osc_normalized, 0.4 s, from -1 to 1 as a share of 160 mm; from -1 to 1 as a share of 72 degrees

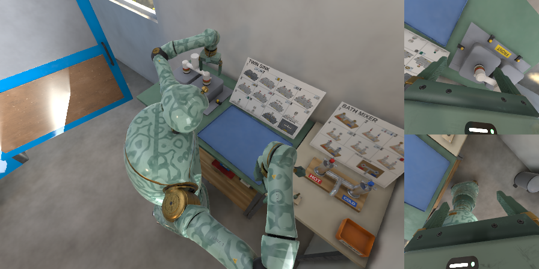R 365 -190 380, 0 0 -100, 0 -100 0, 110. L 272 556 315, -1 2 -100, -87 49 2, 109. Base. Camera 141 -413 1067, 4 56 -83, 99 -10 -3

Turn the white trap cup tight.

[0.000, 0.000, 0.000, 0.000, 0.000, 0.000, -1.00, 0.049, -0.149, 0.003, -0.001, 0.000, 0.035, -0.97, 0.000, 0.000, 0.000]
